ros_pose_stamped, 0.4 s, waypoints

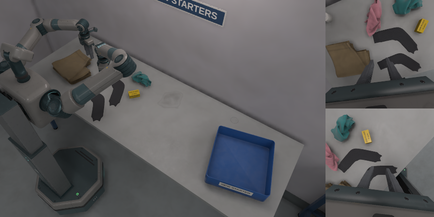R 499 -153 284, 0 0 -100, -87 -50 0, 45. L 601 126 285, 1 1 -100, -17 -99 -1, 44. Base. Camera -326 -1199 1565, 51 36 -78, 59 -81 2
right_pose: {position: {x: 0.4991, y: -0.1525, z: 0.2842}, orientation: {x: -0.866, y: 0.500, z: 0.000, w: 0.002}}
right_gripper: {position: 0.0451}
left_pose: {position: {x: 0.6009, y: 0.1257, z: 0.2849}, orientation: {x: -0.996, y: 0.087, z: -0.003, w: 0.003}}
left_gripper: {position: 0.0437}
base: {forward: 0.0000, left: 0.0000, turn_left: 0.000}

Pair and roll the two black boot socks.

right_pose: {position: {x: 0.5288, y: -0.1390, z: 0.1392}, orientation: {x: -0.866, y: 0.500, z: 0.000, w: 0.002}}
left_pose: {position: {x: 0.6899, y: 0.1134, z: 0.1391}, orientation: {x: -0.998, y: 0.061, z: -0.001, w: 0.002}}
base: {forward: 0.0000, left: -0.0001, turn_left: 0.000}
